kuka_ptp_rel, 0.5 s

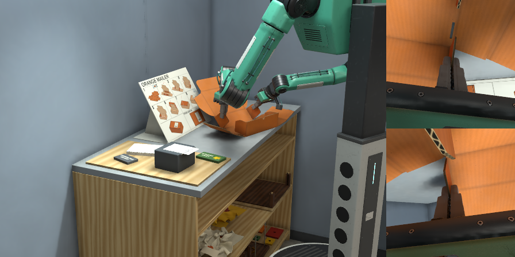R joints 22 20 -66 92 -15 -58 68, 559 -31 74, 72 11 -68, -15 99 1, 2. L joints 16 25 -38 95 23 -86 44, 526 199 74, 16 2 -99, -14 99 0, 2. Torso joints 928. Base. Camera -1299 1627 730, 79 -54 -30, -57 -82 0

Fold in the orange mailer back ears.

R: PTP_REL {A1 -0.31, A2 0.33, A3 -0.01, A4 0.76, A5 -0.23, A6 -0.04, A7 -0.02}
R: GRIP(26.3)
L: PTP_REL {A1 -0.14, A2 0.13, A3 0.07, A4 0.19, A5 0.04, A6 0.03, A7 0.00}
L: GRIP(0.0)
